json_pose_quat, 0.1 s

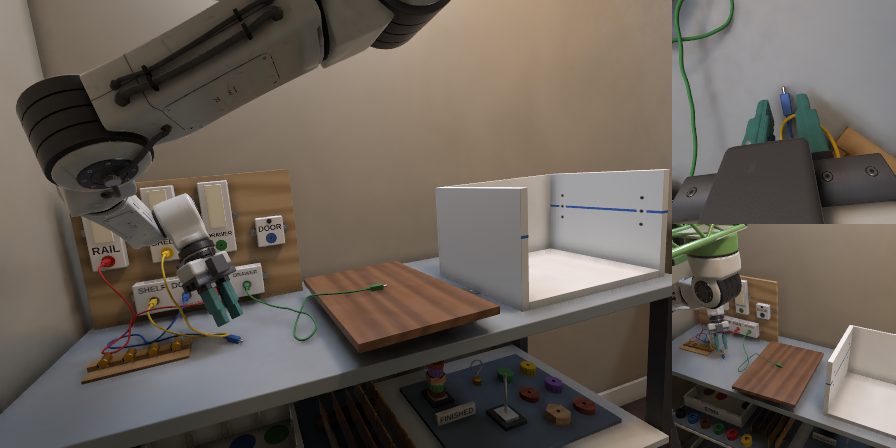R 649 224 57, -32 -28 -91, -65 76 0, 26. Base. Camera -5 231 305, 92 -36 -14, -37 -92 -10
{"arm": {"position": [0.649, 0.224, 0.057], "rotation": [0.204, 0.338, -0.916, 0.076], "gripper": 0.026}, "base": [0.000, 0.000, 0.000]}

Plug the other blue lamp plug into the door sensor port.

{"arm": {"position": [0.644, 0.220, 0.038], "rotation": [0.200, 0.347, -0.913, 0.079]}}
